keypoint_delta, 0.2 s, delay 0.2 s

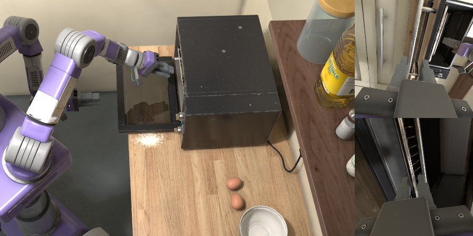R 52 1394 1051, 84 53 8, 53 -85 5, 18. L -228 1552 1020, 99 4 12, 4 -100 0, 28. Camera 1545, 5 85 52, 100 -6 0

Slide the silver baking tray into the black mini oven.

R438496495500500499500500499 L500500500
